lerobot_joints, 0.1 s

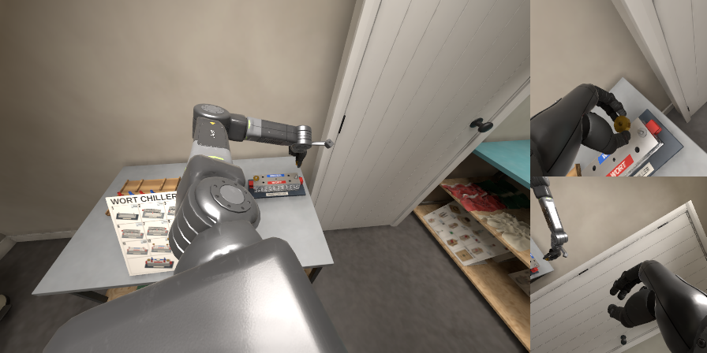R joints 100 43 -69 95 -52 46 133, 480 -29 582, 38 55 -74, -9 82 56, 14, tips 15 32 124, 24 61 126, 6 62 125, -10 40 66, -21 39 60. L joints 56 84 -74 94 46 -63 84, 414 599 171, 0 0 -100, -52 -85 0, 22, tips 15 -27 124, 24 -64 125, 6 -64 125, -10 -42 56, -22 -41 51. Torso joints 366. Base. Head 67 44. Camera 25 77 701, 27 66 -70, 92 -39 0
{"right_j1.pos": 100.0, "right_j2.pos": 43.4, "right_j3.pos": -69.2, "right_j4.pos": 94.7, "right_j5.pos": -52.5, "right_j6.pos": 45.7, "right_j7.pos": 132.6, "right_grip.pos": 14, "right_thumb_x.pos": 15.3, "right_thumb_y.pos": 32.4, "right_thumb_z.pos": 124.4, "right_index_x.pos": 24.2, "right_index_y.pos": 60.9, "right_index_z.pos": 125.8, "right_middle_x.pos": 6.2, "right_middle_y.pos": 61.5, "right_middle_z.pos": 125.0, "right_ring_x.pos": -9.9, "right_ring_y.pos": 40.5, "right_ring_z.pos": 65.9, "right_little_x.pos": -21.0, "right_little_y.pos": 38.8, "right_little_z.pos": 59.8, "left_j1.pos": 55.8, "left_j2.pos": 83.8, "left_j3.pos": -73.9, "left_j4.pos": 93.5, "left_j5.pos": 46.1, "left_j6.pos": -63.2, "left_j7.pos": 84.1, "left_grip.pos": 23, "left_thumb_x.pos": 15.4, "left_thumb_y.pos": -27.4, "left_thumb_z.pos": 124.2, "left_index_x.pos": 23.7, "left_index_y.pos": -64.5, "left_index_z.pos": 125.2, "left_middle_x.pos": 6.0, "left_middle_y.pos": -64.1, "left_middle_z.pos": 125.4, "left_ring_x.pos": -10.4, "left_ring_y.pos": -42.3, "left_ring_z.pos": 56.0, "left_little_x.pos": -21.9, "left_little_y.pos": -41.4, "left_little_z.pos": 51.2, "t1.pos": 366.0, "forward.pos": 0.0, "left.pos": 0.0, "turn_left.pos": 0.0, "pan.pos": 67.1, "tilt.pos": 44.4}

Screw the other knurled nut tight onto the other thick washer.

{"right_j1.pos": 100.0, "right_j2.pos": 43.4, "right_j3.pos": -69.2, "right_j4.pos": 94.7, "right_j5.pos": -52.5, "right_j6.pos": 45.7, "right_j7.pos": 132.6, "right_grip.pos": 14, "right_thumb_x.pos": 15.3, "right_thumb_y.pos": 32.5, "right_thumb_z.pos": 124.4, "right_index_x.pos": 24.2, "right_index_y.pos": 60.9, "right_index_z.pos": 125.8, "right_middle_x.pos": 6.2, "right_middle_y.pos": 61.5, "right_middle_z.pos": 125.0, "right_ring_x.pos": -10.0, "right_ring_y.pos": 40.7, "right_ring_z.pos": 66.1, "right_little_x.pos": -20.7, "right_little_y.pos": 38.8, "right_little_z.pos": 59.8, "left_j1.pos": 51.9, "left_j2.pos": 81.3, "left_j3.pos": -75.8, "left_j4.pos": 90.9, "left_j5.pos": 42.1, "left_j6.pos": -59.4, "left_j7.pos": 89.0, "left_grip.pos": 7, "left_thumb_x.pos": 16.4, "left_thumb_y.pos": -45.7, "left_thumb_z.pos": 118.9, "left_index_x.pos": 22.1, "left_index_y.pos": -54.8, "left_index_z.pos": 122.4, "left_middle_x.pos": 5.9, "left_middle_y.pos": -55.3, "left_middle_z.pos": 122.2, "left_ring_x.pos": -10.6, "left_ring_y.pos": -42.4, "left_ring_z.pos": 55.6, "left_little_x.pos": -21.3, "left_little_y.pos": -40.9, "left_little_z.pos": 51.6, "t1.pos": 365.9, "forward.pos": 0.0, "left.pos": 0.1, "turn_left.pos": 0.0, "pan.pos": 67.1, "tilt.pos": 44.3}
